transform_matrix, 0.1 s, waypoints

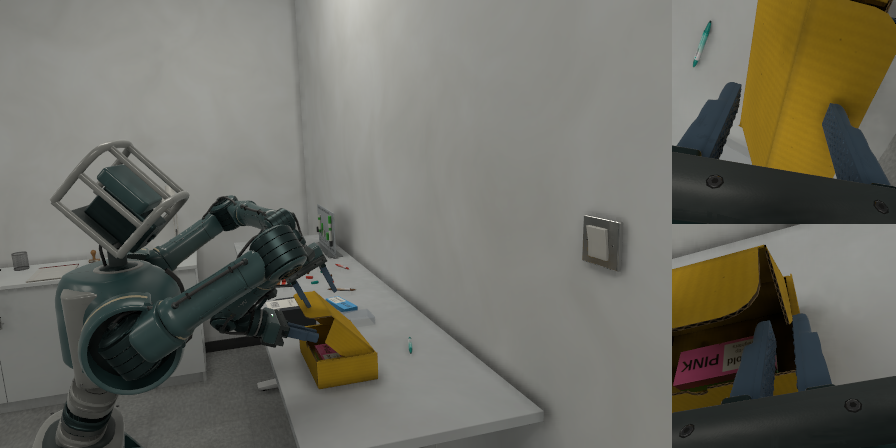R 431 -78 135, 92 -10 -37, -11 -99 0, 15. L 480 -2 204, 42 -5 -91, -90 9 -42, 64. Base. Camera 102 -1186 615, 34 92 -18, 94 -35 -5
right matrix: 0.370 -0.113 0.922 0.431 -0.045 -0.994 -0.104 -0.078 0.928 -0.003 -0.373 0.135; gripper: 0.015
left matrix: -0.105 -0.901 0.420 0.480 -0.994 0.094 -0.049 -0.002 0.005 -0.423 -0.906 0.204; gripper: 0.064
base: 0.000 0.000 0.000

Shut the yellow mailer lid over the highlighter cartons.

right matrix: 0.371 -0.114 0.922 0.424 -0.045 -0.993 -0.105 -0.077 0.928 -0.003 -0.374 0.139
left matrix: -0.105 -0.900 0.423 0.482 -0.994 0.094 -0.049 -0.002 0.004 -0.426 -0.905 0.203
